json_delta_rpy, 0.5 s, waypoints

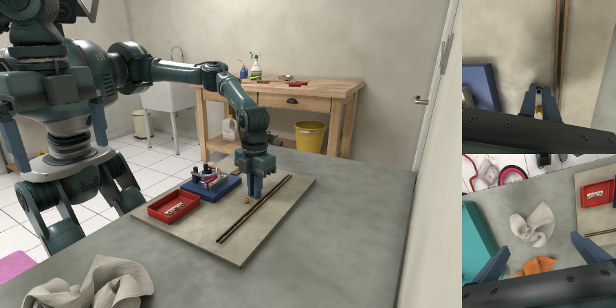R 476 -250 266, 0 0 -100, 0 100 0, 110. L 586 152 24, 0 1 -100, 96 -27 0, 12. Base. Camera 922 -444 413, -53 77 -37, 83 56 -3

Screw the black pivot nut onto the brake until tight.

{"right": {"position": {"x": 0.1, "y": 0.0, "z": 0.0}}, "left": {"position": {"x": -11.4, "y": -2.1, "z": 49.4}, "rotation": {"roll": 0.0, "pitch": 0.1, "yaw": 6.4}, "grip": 0.07}, "base": {"forward": -0.1, "left": 0.0, "turn_left": 0.0}}
